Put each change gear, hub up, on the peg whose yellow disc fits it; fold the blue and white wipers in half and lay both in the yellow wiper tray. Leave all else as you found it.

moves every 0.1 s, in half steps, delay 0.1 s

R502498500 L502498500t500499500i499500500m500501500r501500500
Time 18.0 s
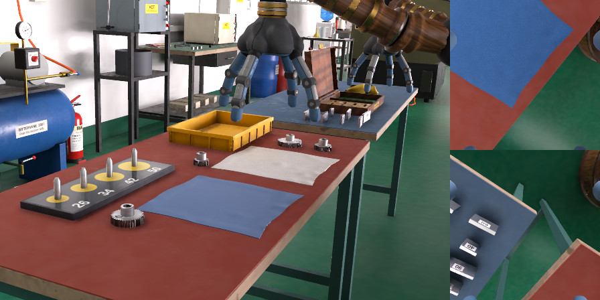C515 R639565736500600500441500419196t500390679i609500679m500609679r391500679e695513650 L523552529500600500558500581195t500610679i610500679m500390679r390500679e622515532

R502506500t500506500i494500500m500494500r506500500 L502506500t500494500i494500500m500506500r506500500
R502518498t500512500i489500500m500489500r511500500 L502518498t500488500i488500500m500512500r512500500
R502526498t500511500i489500500m500489500r511500500 L502524498t500489500i488500500m500512500r512500500
R502526498t500509500i489500500m500489500r511500500 L502524500t500491500i489500500m500511500r511500500
R502518498t500506500i489500500m500489500r511500500 L502518500t500494500i489500500m500511500r511500500
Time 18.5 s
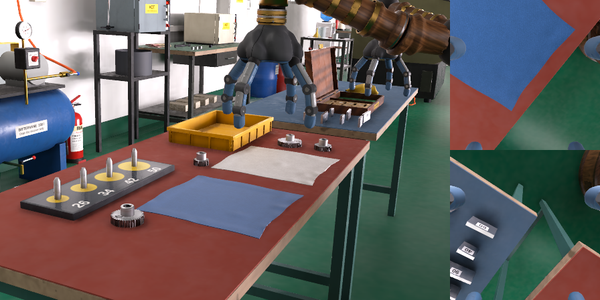C515 R639569736500600500441500419177t500402679i598500679m500598679r402500679e695513650 L523556529501600500558500581175t500598679i597500679m500403679r403500679e623515532

Rt500505500i489500500m500489500r511500500 Lt500495500i489500500m500511500r511500500
Rt500505500i489500500m500489500r511500500 Lt500495500i489500500m500511500r511500500
Rt500507500i489500500m500489500r511500500 Lt500493500i489500500m500511500r511500500
Rt500508500i489500500m500489500r511500500 Lt500492500i489500500m500511500r511500500
Rt500508500i489500500m500489500r511500500 Lt500491500i488500500m500512500r512500500
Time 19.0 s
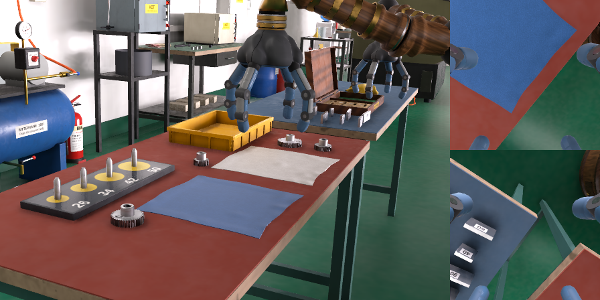C515 R639571736500600500441500419150t500412679i581500679m500581679r419500679e695514649 L523557529500600500558500581149t500588679i581500679m500419679r419500679e624515532

Rt500508500i489500500m500489500r511500500 Lt500491500i488500500m500512500r512500500
R502498500t500509500i489500500m500489500r511500500 Lt500491500i488500500m500512500r512500500
Rt500509500i488500500m500488500r512500500 L504498498t500491500i488500500m500512500r512500500
Rt500509500i488500500m500488500r512500500 Lt500491500i488500500m500512500r512500500
Rt500509500i488500500m500488500r512500500 Lt500490500i488500500m500512500r512500500
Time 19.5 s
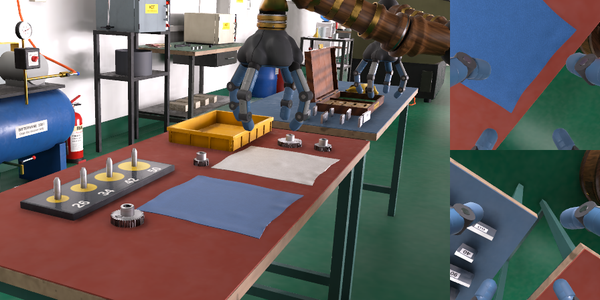C515 R639571736500600500441500419120t500425679i565500679m500565679r435500679e695514649 L524557528500600500558500581118t500574679i563500679m500437679r437500679e624515532

Rt500511500i487500500m500487500r513500500 Lt500488500i488500500m500512500r512500500
Rt500512500i487500500m500487500r513500500 Lt500488500i487500500m500513500r513500500
Rt500512500i487500500m500487500r513500500 Lt500488500i487500500m500513500r513500500 B501502500
Rt500513500i487500500m500487500r513500500 Lt500487500i487500500m500513500r513500500 B503507502
Rt500513499i489500499m500489499r511500499 Lt500487500i494500500m500506500r506500500 B507514504
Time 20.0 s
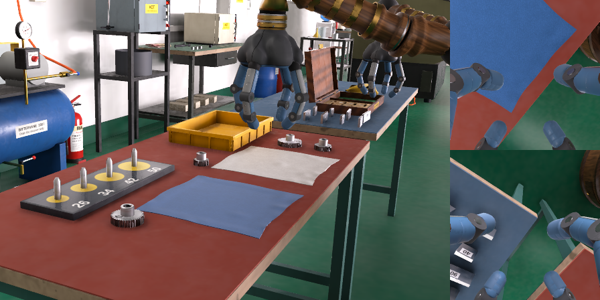C515 R639571736500600500442500419084t500443679i546500679m500546679r454500679e695514649 L523557528500600500558500581082t500556679i545500679m500455679r455500679e623515532

Rt500513499i494500499m500494499r506500499 Lt500487500i494500500m500506500r506500500 B511522505
Rt500513500i496500500m500496500r504500500 Lt500487500 B514529507
Rt500502500i496500499m500496499r504500499 Lt500494497i488500496m500512496r512500496 B517536509
Rt500508497i483500494m500483494r517500494 Lt500498500i498500500m500502500r502500500 B520542511
Rt500503500i499500500m500499500r501500500 Lt500498500 B523548512
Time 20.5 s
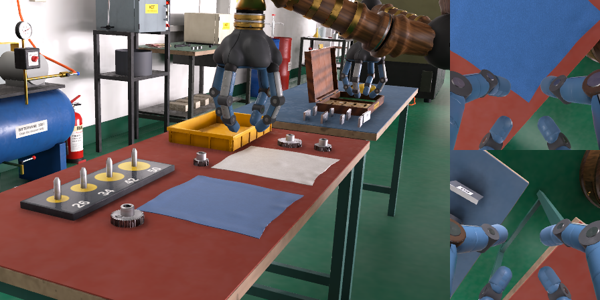C515 R619571726500600500444500417059t500458679i536500678m500536678r464500678e680513642 L509557516500600500556500583053t500539678i534500678m500466678r466500678e611515523

Rt500508498i493500497m500493497r507500497 B525552513
Rt500513496i487500494m500487494r513500494 B527556514
Rt500500501i506500502m500506502r494500502 L500500498i501500500m500499500r499500500 B528559515
B529561515
B529563515
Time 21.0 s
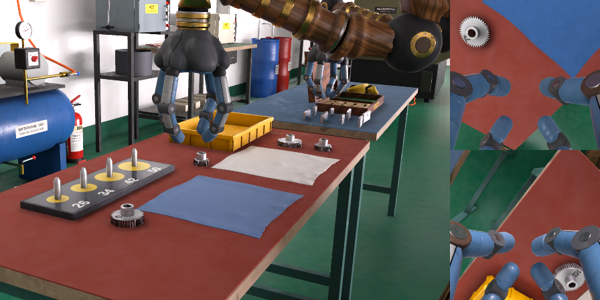C515 R582571706500600500448500414040t500468677i527500675m500527675r473500675e648514626 L483557490500600500552500586053t500537679i536500679m500464679r464500679e586515503

B530563516
B529562516
B529561515
B528559514
B526555514
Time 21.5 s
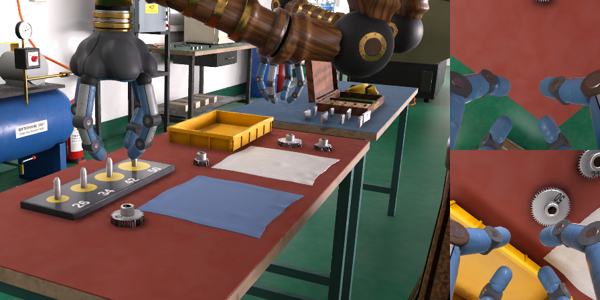C515 R541571680500600500453500412054t500463679i537500679m500536679r464500679e612514604 L455557459500600500546500589054t500537679i537500679m500463679r463500679e557515478

B524550513
B522545511
B519540510
B516534508
B513527507
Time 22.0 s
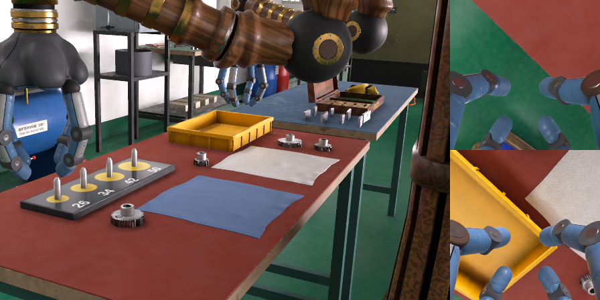C515 R512571659500600500457500410054t500463679i537500679m500537679r463500679e585514586 L436558434500600500542499591054t500537679i537500679m500463679r463500679e536515458

B509520505
B506512503
hold
hold
hold
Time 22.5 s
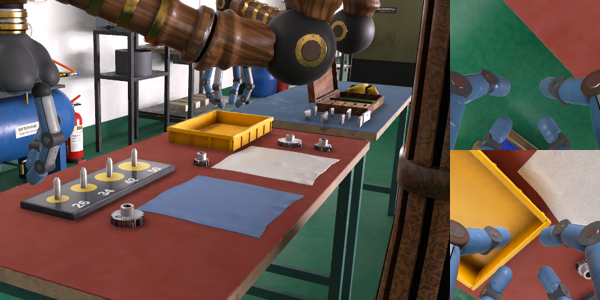C515 R503570653500600500458500409054t500463679i537500679m500537679r463500679e576514579 L430557427500600500541499591054t500537679i537500679m500463679r463500679e528515450

hold
hold
hold
R500504498 L500504498
R502516500e498518502 L502516500e498518500
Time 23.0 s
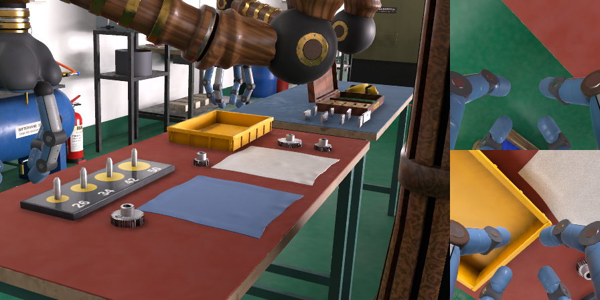C515 R503571654500600500458500409054t500463679i537500679m500537679r463500679e576514579 L430557427500600500541500591054t500537679i537500679m500463679r463500679e528515451

R504532500e498536502 L504532500e498536500
R504540500e498544502 L504540500e498544500
R502536500e496540502 L502536500e496540500
R502526500e496528502 L502526500e496528500
hold
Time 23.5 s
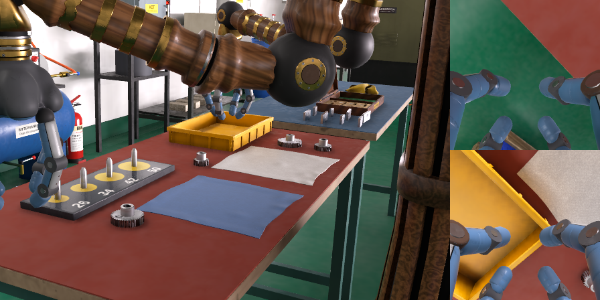C515 R504580654500600500458500409054t500463679i537500679m500537679r463500679e576522579 L431567428500600500541500591054t500537679i537500679m500463679r463500679e528524450

hold
hold
hold
hold
R516500502 L504500508
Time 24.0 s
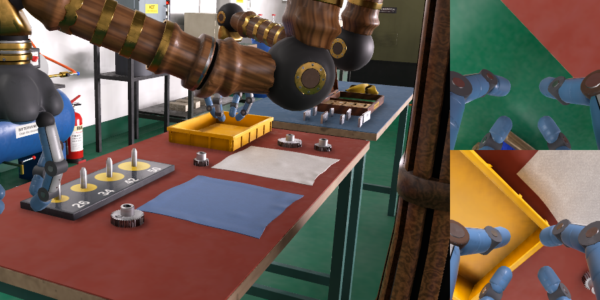C515 R504580654500600500458500409054t500463679i537500679m500537679r463500679e576523579 L431567428500600500541500591054t500537679i537500679m500463679r463500679e528525451

R536500504 L506500518
R562502506 L508500528
R580502508 L512498538
R594504510 L514500548
R598504510 L514502556
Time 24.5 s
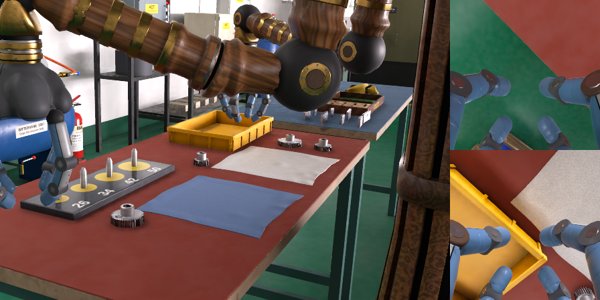C515 R518581655500600500458500409054t500463679i537500679m500537679r463500679e582525575 L432567435500600500541500591054t500537679i537500679m500463679r463500679e531525451

R602504510 L516502562
R600504510 L516500564
R600504510 L516502564
R602504510 L516502564
R600504510 L516502564
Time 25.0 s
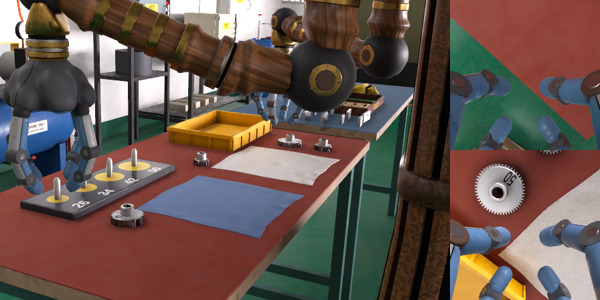C515 R546582658500600500459500409054t500463679i537500679m500537679r463500679e592526567 L437568452500600500541500591054t500537679i537500679m500463679r463500679e536526453

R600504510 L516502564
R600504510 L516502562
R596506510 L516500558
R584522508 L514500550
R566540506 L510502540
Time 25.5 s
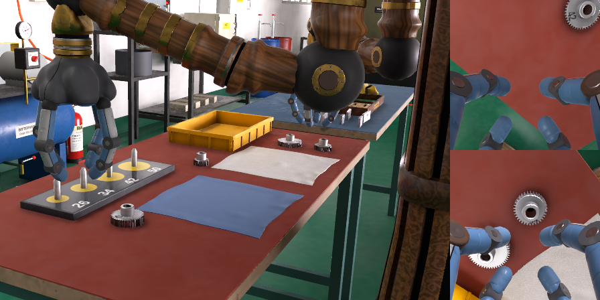C515 R572584661500600500458500409054t500463679i537500679m500537679r463500679e598526561 L441569469500600500541500591054t500537679i537500679m500463679r463500679e540526454

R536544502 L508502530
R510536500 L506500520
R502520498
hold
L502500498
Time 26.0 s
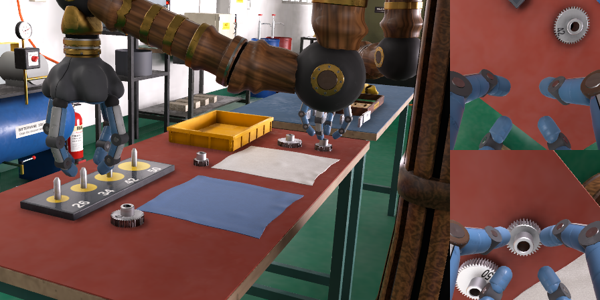C515 R579593661500600499458500409054t500463679i537500679m500537679r463500679e599526559 L442569476500600500541500591054t500537679i537500679m500463679r463500679e540526455

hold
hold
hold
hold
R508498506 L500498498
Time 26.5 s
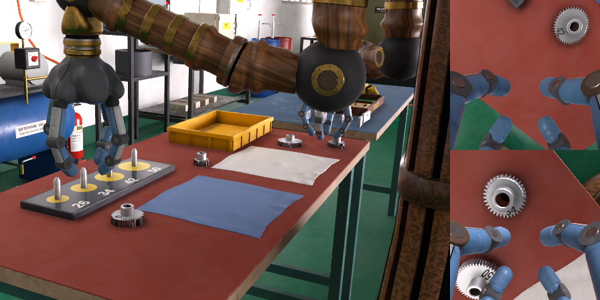C515 R579593661500600500458500409054t500463679i537500679m500537679r463500679e599526559 L442569476500600500541500591054t500537679i537500679m500463679r463500679e540526455

R518498516
R530498524
R536500530
R532500526
R522498520
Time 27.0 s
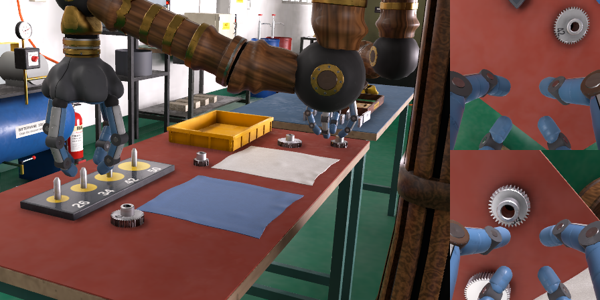C515 R586593667500600500458500409054t500463679i537500679m500537679r463500679e597526563 L442569476500600500541500591054t500537679i537500679m500463679r463500679e540526455

R512498508
hold
hold
hold
R508498506
